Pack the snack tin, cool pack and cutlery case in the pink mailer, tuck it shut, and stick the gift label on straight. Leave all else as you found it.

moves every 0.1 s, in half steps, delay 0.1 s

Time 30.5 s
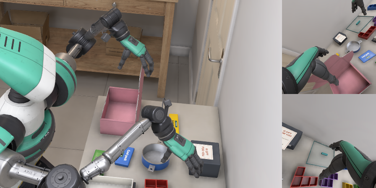C537 R545749491500600500595500468096t515488623i521606624m504606625r487607622l472604602e459727446 L504726591500600500405500531096t515512623i521394624m504394625r487393622l472396602e447733653

hold
R490504504t500506501i500494501m500494500r500494500l500496502
R476510513498498500500t500511501i500489501m500488500r500488500l500491504
R455522526496496500500t500507502i500496501m500496500r500493500l500495503
R432532541496496502500t500519502i500491501m500494500r500495500l500496502
R414542549494496502500t500503500i500497500 L498498500
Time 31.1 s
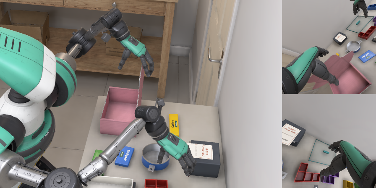C537 R537754496500600498595499470082t515500626i521597626m504598625r488597622l472597606e458729443 L504726591500600500405500531096t515512623i521394624m504394625r487393622l472396602e447733653

R410544552494494502500t500510500i500494500
R410544552494494502500t500492498i500502499m500499500
R410544552494494504500t500502500i500498500m500498500e502522504
R408544554494494504500t500494499i500502500m500500499e506516512
R408544554494494504500m500501500e506488512
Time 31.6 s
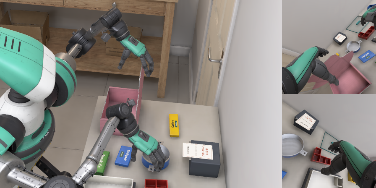C537 R513765509499600492597499475075t515503625i521592626m504593625r488595622l472596607e457734442 L504726591500600500405500531096t515512623i521394624m504394625r487393622l472396602e447733653

R408546554492494504500m500501500e509458520
R410544552492494502500e509440528
R410544552494496502500e511444538
R410544552494496504500e516460549
R410544552494494504500e516464559
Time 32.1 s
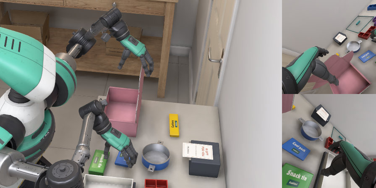C537 R490777523498599486598499479080t515500625i521594626m504595625r488595622l472596607e460722450 L503726591500600500405500531096t515512623i521394624m504394625r487393622l472396602e447733653

R412544550494494504500e519478565
R426534543494496502500e515476565
R445528530e510484552
R471510517498498502500e503488530
R488506506e502500508
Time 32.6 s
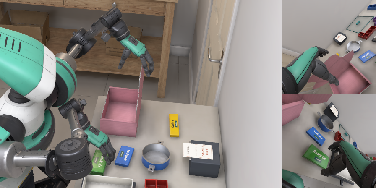C537 R473785532497598481598500483080t515500625i521594626m504594625r488595622l472596607e463717464 L504726591500600500405500531096t515512623i521394624m504394625r487393622l472396602e447733653

Re500500502
hold
hold
hold
R506508498500498500500
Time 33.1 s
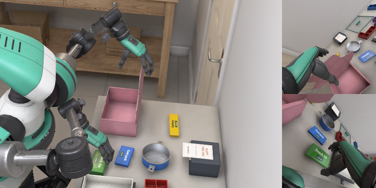C537 R473785532496598481599500483080t515500625i521594626m504594625r488595622l472596607e463717464 L504726591500600500405500531096t515512623i521394624m504394625r487393622l472396602e447733653

R510518494
R508532496
R504540498e506530504
R500536500e508542500
R498526500e506536498
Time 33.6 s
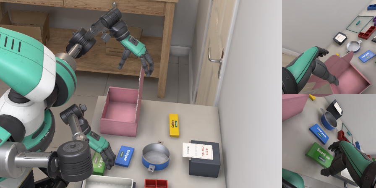C537 R475793532496598481599500484080t515500625i521594626m504594625r488595622l472596607e464722464 L504726591500600500405500531096t515512623i521394624m504394625r487393622l472396602e447733653

Re502518500
R500502500
hold
hold
R500500500t500502500i500499499m500497500r500498500l501490503
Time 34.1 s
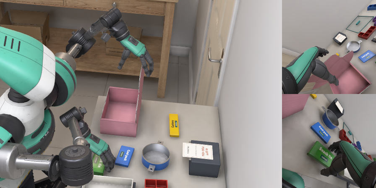C537 R475795532497598481599500484080t515500625i521594626m504594625r488595622l472596607e464724464 L503726591500600500405500531096t515512623i521394624m504394625r487393622l472396602e447733653

Rt500508500i500494499m500491500r500492500l501488503
Rt500511500i500489500m500488500r500488500l500490502
Rt500511500i500487500m500488500r500488500l500495500
Rt500510500i500489500m500495500r500490500l500496500
Rt500503500i500495500m500495500r500495500l500497500
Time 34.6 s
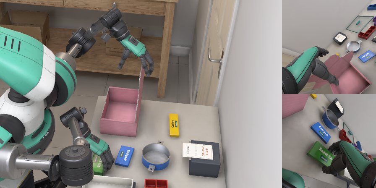C537 R475795532497598481599500484055t515511625i521581625m504581625r488581622l473582609e464724464 L503726591500600500405500531096t515512623i521394624m504394625r487393622l472396602e447733653

Ri500499500m500499500r500496500l500496500
Rt500510499i500496500m500498500r500499500
Rt501517498i500493499m500497499r500499500
Rt501518498i500492499r500498500
Rt500518498i500489499m500494499l500498500
Rm500493499r500497499
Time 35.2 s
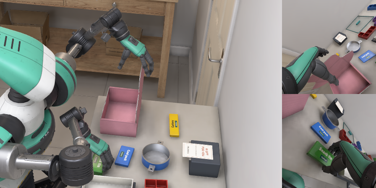C537 R475795532497598481599500484053t516512624i521580625m504580625r487579621l472576609e464724464 L504726591500600500405500531096t515512623i521394624m504394625r487393622l472396602e447733653

Rl500498500
Rt500518498
hold
R500498500 L500498500
R500490500 L500488496498502496500
R498476500 L500476492494506490500
R494456500500502500500 L497456486487510484500
R486438501500506500500e492452502 L497440480481512479500
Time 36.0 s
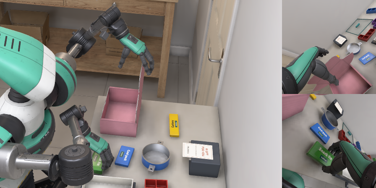C537 R474790532496598481599500483053t516512625i521580625m504580625r487579621l472576609e464722463 L504721589506600495406507534096t515512623i521394624m504394625r487393622l472396602e447733653

R468432503500516500500e493446516 L497432476479514475500
R454438506500524500500e495460530 L497434476481514475500
R458452504498522500500e497468528 L493454478487506484500
R472470501498514500500e491462520 L489482480494496496500
R486486501e492472512 L485516487504488510500
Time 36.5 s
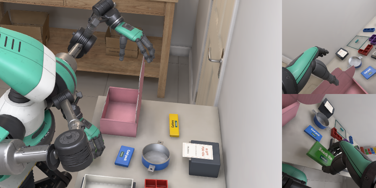C537 R465776532494598482595500469053t516512625i521580626m504580625r487579621l472576609e462711468 L503708583521596482411526538096t515512623i521394624m504394625r487393622l472396602e449732652

L482538489513484520500
Rt499519497 L469536481519486525500
L457528472521490525500
L459512472517496521500
L469504477513498514500
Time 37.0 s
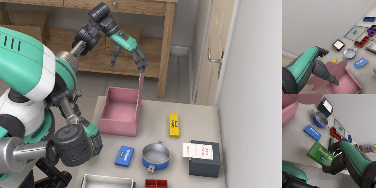C537 R465776532494598482595500468053t515512624i521580626m504580625r487579621l472576609e462710469 L494716578504600497405504531096t515512623i521394624m504394625r487393622l472396602e456725649

L484500489506500508500
L494500496
hold
hold
hold
B497502507
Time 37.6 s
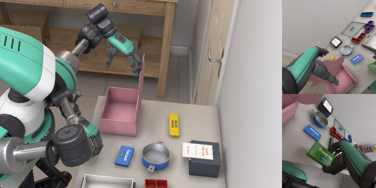C537 R465776533494598482595500468053t515512624i521580626m504580625r487579621l472576609e462710469 L492716577500600500405500531096t515512623i521394624m504394625r487393622l472396602e458723648

B492504518
B486507532
B481510544
B476513555
B472515564
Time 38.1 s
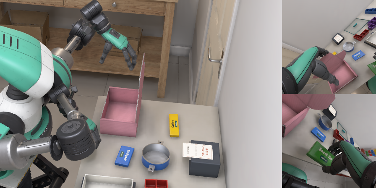C537 R460776544496598481598500478053t515512624i521580626m504580625r487579621l472576609e463710483 L482716591500600500402500521096t515512623i521394624m504394625r487393622l472396602e437723661

B469516571
B467517576
B465517579
B465517580
B466516577
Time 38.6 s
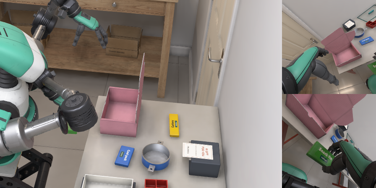C537 R441776573501598481600500504053t515512624i521580626m504580625r487579621l472576609e460710515 L450716624500600500400500494096t515512623i521394624m504394625r487393622l472396602e387723679

B468516572
B471515565
B476513557
B481510546
B486508534
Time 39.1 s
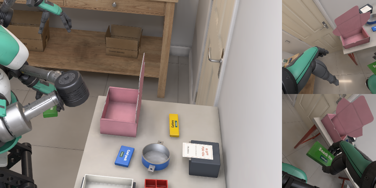C537 R417776593506598481596500528053t515512624i521580626m504580625r487579621l472576609e451710540 L414716645501600500404500471096t515512623i521394624m504394625r487393622l472396602e343723683

B491505520
hold
hold
hold
hold
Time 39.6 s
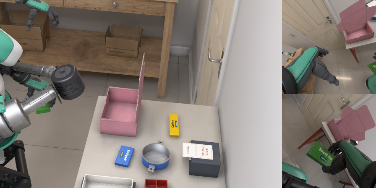C537 R412776596506598482595500533053t515512624i521580626m504580625r487579621l472576609e449710544 L406716648500600500406500466096t515512623i521394624m504394625r487393622l472396602e336723683

hold
hold
hold
hold
R520496501500504500500
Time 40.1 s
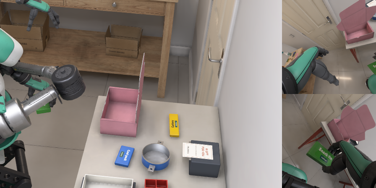C537 R412776596506598482595500533053t515512624i521580626m504580625r487579621l472576609e449710544 L406716648500600500406500466096t515512623i521394624m504394625r487393622l472396602e336723683

R540492502500508500500
R572488505500512500500e506466458
R596484506500516500500e498440446
R612478508500520500500e502454446
R614476507500520500500e510484454
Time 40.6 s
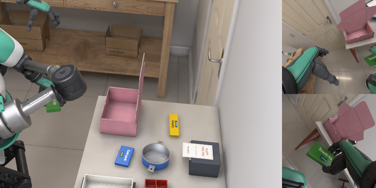C537 R428773597504598481597500523053t515512624i521580626m504580625r487579621l472576609e450702533 L406716648500600500406500466096t515512623i521394624m504394625r487393622l472396602e336723683

R614478507500520500500e513500463
R614480507502520498500
R614478507502520498500
R612482508500520498500
R612488508500518500500
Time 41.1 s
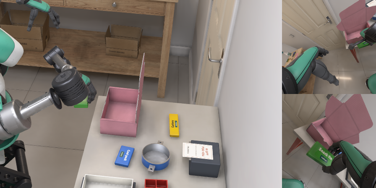C537 R458768599500598481600501505053t515512624i521580626m504580625r487579621l472576609e453703526 L407716648500600500406500466096t515512623i521394624m504394625r487393622l472396602e336723683

R614498509500516500500
R612506510502514498500
R606512510500512498500e509532514
R582512509500508498500t501518498i499490499r501498500e507530520
R556510508500506498500
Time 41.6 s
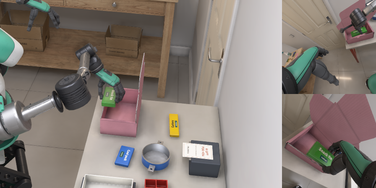C537 R487768601497598481600501491053t515512624i521580626m504580625r487579621l472576609e455709529 L407716648500600500406500466096t515512623i521394624m504394625r487393622l472396602e336723683

R526504505
R506502502
hold
hold
hold
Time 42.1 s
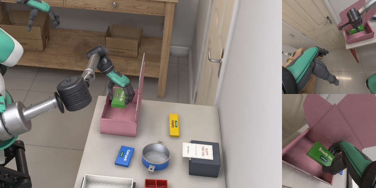C537 R492769602497598481599500490053t515512624i521580626m504580625r488579621l472576609e455710530 L406716648500600500406500466096t515512623i521394624m504394625r487393622l472396602e336723683

R500498500
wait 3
R500508500
R500524502
R502546502500498500500
R502564502
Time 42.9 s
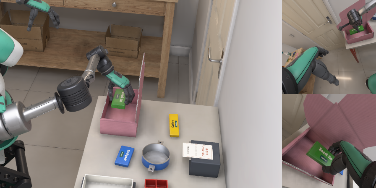C537 R492773602498598481599500490053t515512624i521580626m504580625r488579621l472576609e456712530 L406716648500600500406500466096t515512623i521394624m504394625r487393622l472396602e336723683

R504574500500498500500
R504574500502498500500
R502564500
R500550500
R500530500t499519498
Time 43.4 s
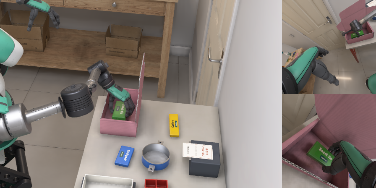C537 R493790603498598481600501491053t515512624i521580626m504580625r488579621l472576609e457721532 L407716648500600500406500466096t515512623i521394624m504394625r487393622l472396602e336723683

R500516500t499514498i500492499m501496499r500499500
Rt500505500i500497500m500498500
R500502500t501500500i500501500m500501500r500501500l500501500
Rt501499500i500502500l500502500
Rt500499500i500502500m500502500r500502500l500503500
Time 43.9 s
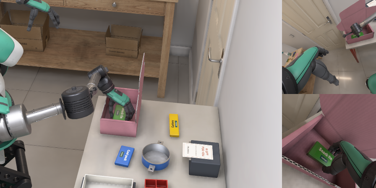C537 R493794603498598481600500491057t515510624i521582626m504581625r488580621l472577609e457722532 L406716648500600500406500466096t515512623i521394624m504394625r487393622l472396602e336723683

Rt500498500i500502500m500503500r500503500l500503500
Rt500495500i500505500m500506500r500507500l500507500
Rt500494500i500507500m500507500r500508500l500512499
Rt500496500
hold
hold
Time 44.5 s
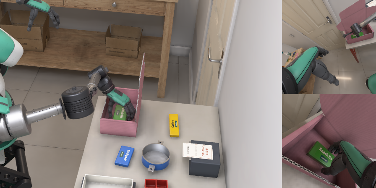C537 R493794603498598481600500491071t515504624i521589626m504589625r488589622l472590608e457722532 L406716648500600500406500466096t515512623i521394624m504394625r487393622l472396602e336723683

Rl500501500
Rt500501500
Rl500501500
hold
R498496500
R498484500
R500466500
R500438500
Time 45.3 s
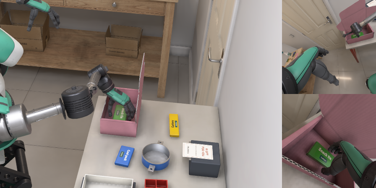C537 R493791603498598482600500491070t515504624i521589626m504589625r488589622l472592608e457720532 L407716648500600500406500466096t515512623i521394624m504394625r487393622l472396602e336723683

R500416496t500501500l500499500
R498406488
R495410472
R484438443504502498500l501499500
R476468411506506496500l501498501
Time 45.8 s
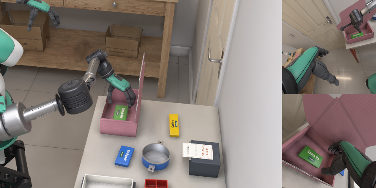C537 R491770597499598483600500491069t515505624i521589626m504589625r488590622l472590608e457709523 L406716648500600500406500466096t515512623i521394624m504394625r487393622l472396602e336723683

R472490393508508496500
R474500391508508496500l500500501
R480518393510508496500l500502499
R488532396510508496500
R502548402510510496500
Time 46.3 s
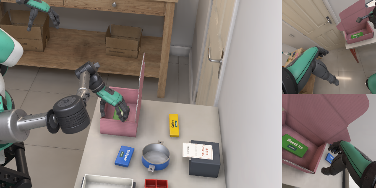C537 R486772570503600491599496484069t515505624i521589626m504589625r488590622l473588609e457709494 L406716648500600500406500466096t515512623i521394624m504394625r487393622l472396602e336723683

R518554409510510496500l499503499
R539556418508508496500
R553550430506506496500
R548538448504504498500
R533524467502502498500
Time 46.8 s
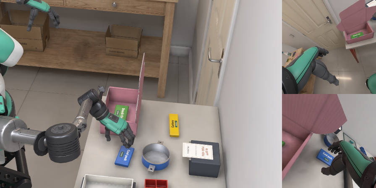C537 R496785551506600498597494477069t515505624i521589626m504589625r488590622l473589609e453717476 L407716648500600500406500466096t515512623i521394624m504394625r487393622l472396602e336723683

R517510485
R506502496
hold
hold
R500508500e500496502
R502516498e502498504
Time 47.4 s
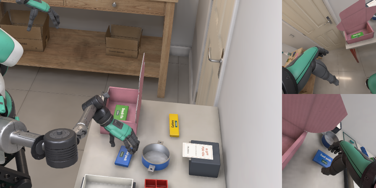C537 R498786549507600498597493477069t515505624i521589626m504589625r488590622l473589609e452718475 L406716648500600500406500466096t515512623i521394624m504394625r487393622l472396602e336723683

R504530498500502500500
R506538496
R504536496
R504524498
R500512500
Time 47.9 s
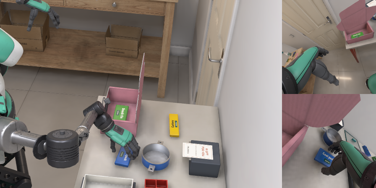C537 R499794548507600498597493476069t515505624i521589626m504589625r488590622l473589609e453721476 L407716648500600500406500466096t515512623i521394624m504394625r487393622l472396602e336723683

R500504500
hold
hold
Rt500506500i500495500m500494500r500494500l499497500
Rt500511500i500490500m500489500r500489500l499491500
Rt500512500i500489500m500488500r500488500l500492499
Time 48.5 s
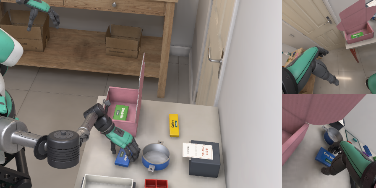C537 R499795548507600498597493476063t515508624i521586626m504586625r488586622l473585610e454721476 L406716648500600500406500466096t515512623i521394624m504394625r487393622l472396602e336723683

Rt500501500i500501500m500501500r500496500l500498498
Rt500506500i500499500m500500499r500498500l500500499
Rt500514498i500495499m500498499
Rt501517497i500492499m500496499r500498500
Rr500497500
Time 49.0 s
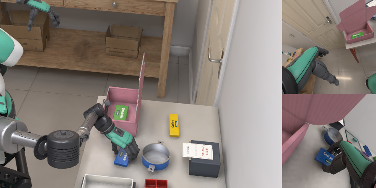C537 R499795548507600498597493476051t516515624i521581625m504581625r488580622l473580609e454721476 L406716648500600500406500466096t515512623i521394624m504394625r487393622l472396602e336723683

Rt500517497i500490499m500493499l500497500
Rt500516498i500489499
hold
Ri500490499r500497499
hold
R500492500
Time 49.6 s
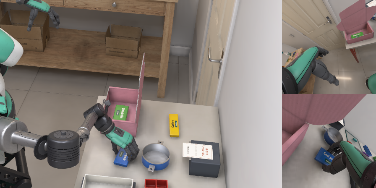C537 R499795548507600498597493476050t516515624i521580625m504580625r487579621l473577609e454721476 L407716648500600500406500466096t515512623i521394624m504394625r487393622l472396602e336723683

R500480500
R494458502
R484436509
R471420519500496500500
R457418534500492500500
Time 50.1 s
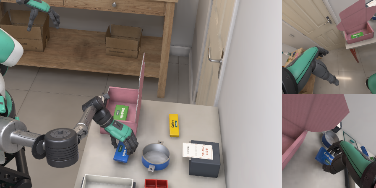C537 R496783550507600498597493477041t515521624i521577625m504577624r488576621l473577609e452717475 L407716648500600500406500466096t515512623i521394624m504394625r487393622l472396602e336723683

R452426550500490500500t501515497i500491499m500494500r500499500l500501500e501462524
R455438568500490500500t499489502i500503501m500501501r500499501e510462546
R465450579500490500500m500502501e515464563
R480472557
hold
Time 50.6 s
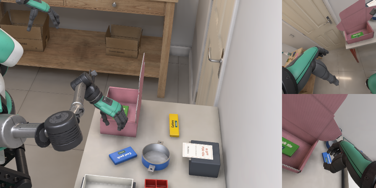C537 R486768566508600499599492485041t515519625i521575625m504575625r488576622l473577609e454708485 L406716648500600500406500466096t515512623i521394624m504394625r487393622l472396602e336723683

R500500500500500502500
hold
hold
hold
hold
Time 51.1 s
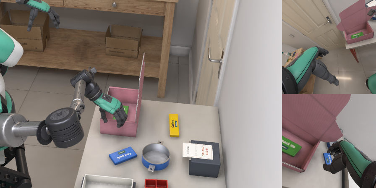C537 R486769566507600499599493485042t515518625i521575625m504575625r488576622l473577609e454708486 L407716648500600500406500466096t515512623i521394624m504394625r487393622l472396602e336723683

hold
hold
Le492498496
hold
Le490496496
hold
